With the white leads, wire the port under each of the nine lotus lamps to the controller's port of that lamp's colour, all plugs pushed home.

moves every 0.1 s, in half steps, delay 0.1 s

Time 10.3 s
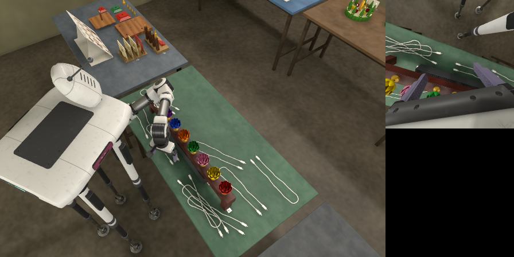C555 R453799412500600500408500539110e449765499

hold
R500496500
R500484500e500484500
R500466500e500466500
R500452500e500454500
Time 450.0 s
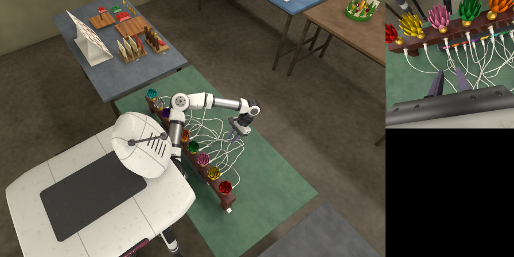C555 R537806439458587473445500583028e474739449

done
